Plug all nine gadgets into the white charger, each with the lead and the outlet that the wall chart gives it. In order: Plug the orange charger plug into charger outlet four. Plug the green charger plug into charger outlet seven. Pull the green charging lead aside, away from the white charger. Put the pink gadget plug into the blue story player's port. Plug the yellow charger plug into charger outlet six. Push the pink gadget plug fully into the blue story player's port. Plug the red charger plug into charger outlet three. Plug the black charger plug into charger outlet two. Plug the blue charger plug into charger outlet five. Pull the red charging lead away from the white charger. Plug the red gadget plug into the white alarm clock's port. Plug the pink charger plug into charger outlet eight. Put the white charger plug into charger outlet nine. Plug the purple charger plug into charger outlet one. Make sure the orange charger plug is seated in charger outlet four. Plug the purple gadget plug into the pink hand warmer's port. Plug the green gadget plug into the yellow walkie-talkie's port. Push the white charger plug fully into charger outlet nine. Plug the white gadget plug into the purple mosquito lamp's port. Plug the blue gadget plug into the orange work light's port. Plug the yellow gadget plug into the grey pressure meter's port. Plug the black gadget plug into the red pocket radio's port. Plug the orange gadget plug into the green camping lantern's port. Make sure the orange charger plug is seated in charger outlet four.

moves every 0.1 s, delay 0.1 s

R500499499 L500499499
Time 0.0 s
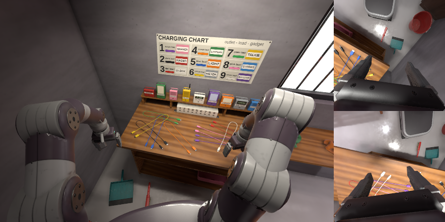C543 R589665345500600500402500480094e567554308 L426661349500600499402500480094e437557301 E489544

B502498495
B508494483
B516489468
B522483455
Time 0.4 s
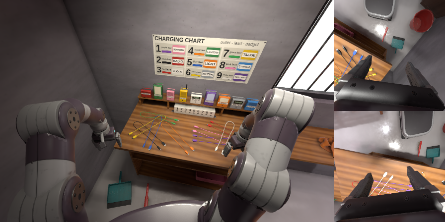C543 R589665346500600501402500480094e568554310 L426661350500600499402500480094e438557303 E489544

B527479444
L502500501 B530476437
B532474432
B532475433
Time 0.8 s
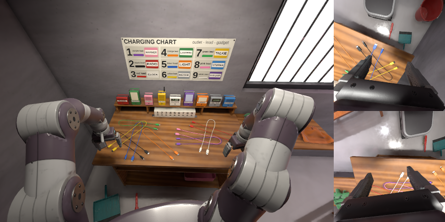C543 R589665345500600500402500480094e567554308 L426661349500600499402500480094e438557301 E489544

B529477439
B524481448
B518486462
B511492477
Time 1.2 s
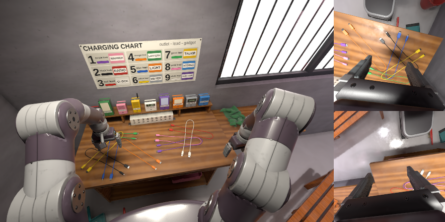C544 R589666344499600500402499480094e566553306 L425661348499600499402499480094e437556299 E489544

B506497491
B510499499
B522499501
B535498500
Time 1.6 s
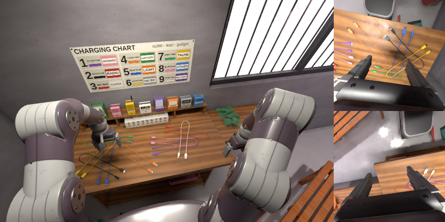C543 R589664346500600501402500480094e566554311 L425660351500600500402500480094e437557304 E489544

B546497499
B552496499
B552497499
B549497499
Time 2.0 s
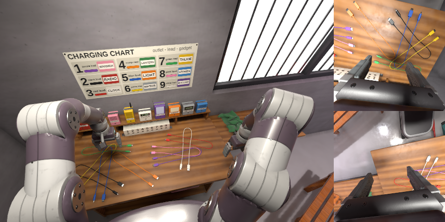C543 R589666345500600500402500480094e566554307 L426661349500600499402499480094e437557300 E489544

B540497499
B530498499
B516499500
hold
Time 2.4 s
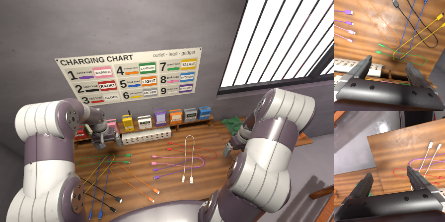C544 R589665344500600500402500480094e567553305 L426661348500600499402499480094e438556298 E489544

R499498496
hold
hold
L499501503
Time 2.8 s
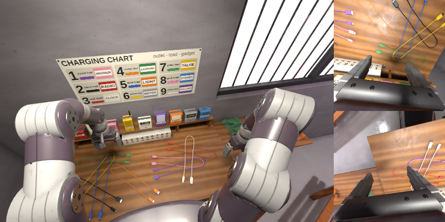C543 R589665345500600500402500480094e566554309 L426661350500600499402500480094e437557302 E489544

hold
hold
hold
hold
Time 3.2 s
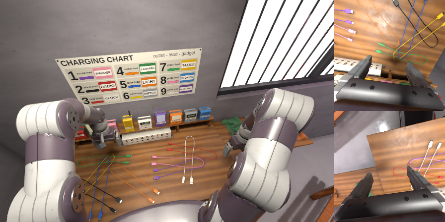C543 R589665345500600500402500480094e567554308 L426661349500600499402499480094e437557301 E489544

hold
R499502500 L499502500
R499508499e500509500 L500509499e500509500
R500515499e500517499 L500516499e500517500
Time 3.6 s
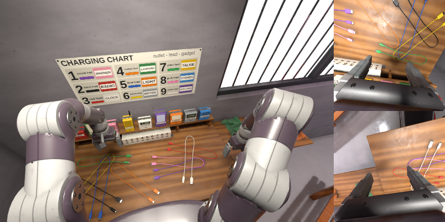C543 R589666345500600500402500480094e567554308 L426662349500600499402499480094e437557301 E489544

R500518499e500520499 L500518498e500520499
R500515499e500517500 L499515499e500517499
R500509499e500510500 L499509499e500511500
hold
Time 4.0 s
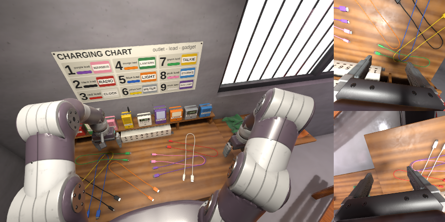C543 R589665345500600500402500480094e567554308 L426661349500600499402499480094e437557301 E489544

hold
R499499498
hold
hold
E508506
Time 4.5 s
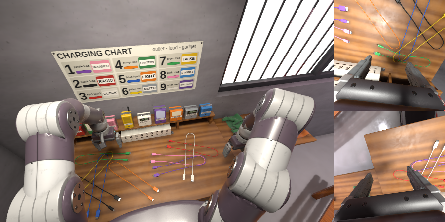C543 R589665345500600500402500480094e567554308 L426661349500600499402499480094e437557301 E489544

E526520
E542533
E543534
hold
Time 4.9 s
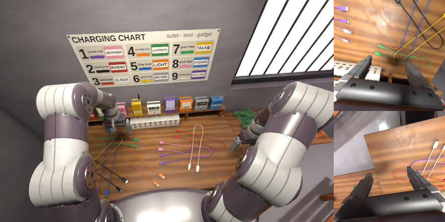C550 R604663333500600500400500494094e577551299 L443659360500600499400499494094e448555310 E497550

hold
hold
hold
hold
hold
